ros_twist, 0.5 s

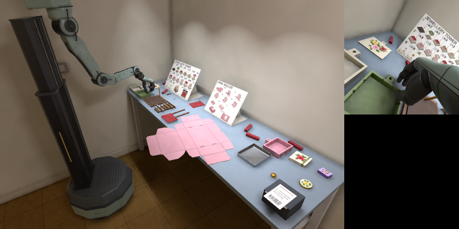R 543 396 55, 0 0 -100, 91 41 0, 22, tips 19 36 148, 31 77 150, 8 77 150, -13 48 80. Base. Camera 507 -1412 824, 12 86 -50, 99 -16 -5

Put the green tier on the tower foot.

twist: {linear: {x: -0.002, y: 0.000, z: -0.048}, angular: {x: 0.00, y: 0.00, z: 0.00}}
gripper: {position: 0.022}
thumb: {thumb_x: 0.000, thumb_y: 0.000, thumb_z: 0.000}
index: {index_x: 0.000, index_y: 0.000, index_z: 0.000}
middle: {middle_x: 0.000, middle_y: 0.000, middle_z: 0.000}
ring: {ring_x: 0.000, ring_y: 0.000, ring_z: 0.000}
cmd_vel: {linear: {x: 0.000, y: 0.000}, angular: {z: 0.000}}
